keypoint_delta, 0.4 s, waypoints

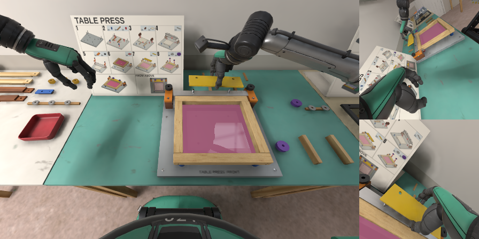R 135 317 405, 0 100 1, -1 -1 100, 52, tips 15 13 124, 23 80 125, 6 79 126, -11 43 56, -22 42 51. L -320 285 340, -1 100 0, -97 -1 -25, 33, tips 15 -23 124, 24 -70 126, 6 -71 126, -10 -40 66, -21 -39 59. Base. Head 0 46. Camera 441, 0 82 57, 100 0 0

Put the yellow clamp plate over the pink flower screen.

R490508467500499513500501483t500513499i500495500m500494499r501500500l501500501 L500499500496500499505500501t500500500i500499500m501500500r500500500l500499499 B500500500
